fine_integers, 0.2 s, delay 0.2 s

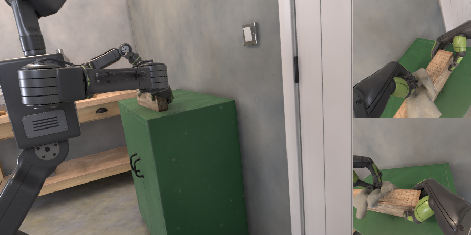R 481 344 963, -2 80 -60, 100 3 0, 44, tips 14 14 124, 20 72 126, 4 73 126, -13 74 122, -27 75 109. L 484 459 1016, 1 -1 -100, -94 34 -1, 0, tips 16 -40 124, 22 -52 126, 4 -49 124, -12 -47 122, -28 -89 109. Camera 111 -957 1172, 31 92 -23, 93 -35 -14
48106,34448,96293,-16373,-16924,-8180,4397,1406,1380,12420,2050,7230,12569,385,7324,12561,-1270,7419,12158,-2733,7477,10876,48439,45933,101595,-18028,25682,-183,0,1644,-4026,12385,2235,-5202,12613,427,-4855,12412,-1213,-4693,12203,-2758,-8864,10939

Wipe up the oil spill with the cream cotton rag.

48357,34353,96254,-16543,-16832,-8238,2921,2095,3680,12019,1992,6257,12371,394,6673,12361,-1264,7146,12090,-2718,7355,10877,49038,44161,101521,-18048,25676,-136,0,2009,-7418,10474,1842,-2967,11521,491,-4021,11953,-1215,-4696,12205,-2739,-8879,10966
